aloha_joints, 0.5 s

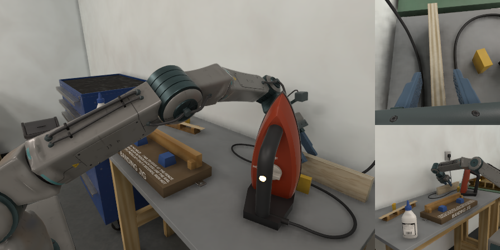R joints 17 61 33 46 -72 86 -77, 755 -216 61, -1 -69 -73, -100 0 1, 46. Torso joints 399. Base. Camera 159 -467 364, 56 76 -34, 80 -60 -2
[0.300, 1.068, 0.575, 0.809, -1.264, 1.503, -1.347, 0.42, 0.399, 0.000, 0.000, 0.000]

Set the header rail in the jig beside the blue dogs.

[0.300, 1.070, 0.574, 0.806, -1.263, 1.503, -1.349, 0.00, 0.399, 0.000, 0.000, 0.000]
